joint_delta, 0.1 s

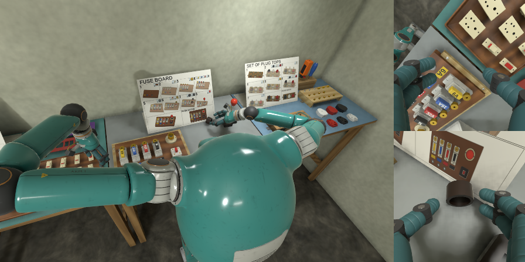R joints 31 66 -40 118 -129 34 -74, 485 -182 49, 61 53 -59, 66 -75 0, 52, tips 0 -35 146, 12 34 147, -12 34 147. L joints 62 115 -59 123 -73 76 67, 300 440 172, 1 0 -100, 75 66 1, 61, tips 0 40 145, 12 -39 146, -12 -38 146. Torso joints 486. Base. Camera -278 267 856, 63 -28 -72, -35 -93 6

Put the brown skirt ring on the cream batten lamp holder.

R496485502495478504507499t500500500i500500500m500500500 L500500500500500500500501t500501500i500500500m500500500 B500500500
